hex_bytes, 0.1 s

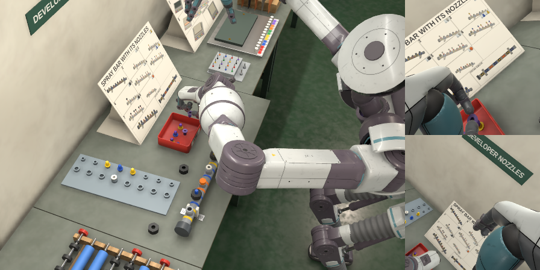R 64 897 1357, 0 100 0, -99 0 10, 119, tips 21 -14 152, 30 130 154, 6 130 155. L -1 1304 1316, -6 100 4, 84 7 -53, 5, tips 24 -38 134, 27 -73 136, 9 -55 82. Base. Camera 1398, 3 73 68, 100 -4 0

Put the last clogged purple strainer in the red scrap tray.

80080080080080080000080080080080080080080080080080180F892800800800FFF800800800800800800800800800800800800
